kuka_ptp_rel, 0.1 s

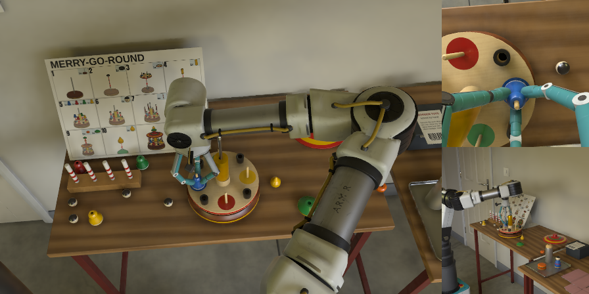R joints 115 47 -109 125 98 -78 26, 508 -150 87, -2 1 -100, 65 76 0, 15, tips 0 -13 199, 13 7 200, -12 8 199. Torso joints 263. Base. Camera -40 -152 979, 58 -7 -81, -18 -98 -4

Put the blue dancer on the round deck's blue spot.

PTP_REL {A1 0.04, A2 0.02, A3 0.03, A4 0.01, A5 0.05, A6 -0.04, A7 -0.01}
GRIP(17.5)
SET_thumb({thumb_x 0.0, thumb_y -1.0, thumb_z 0.1})
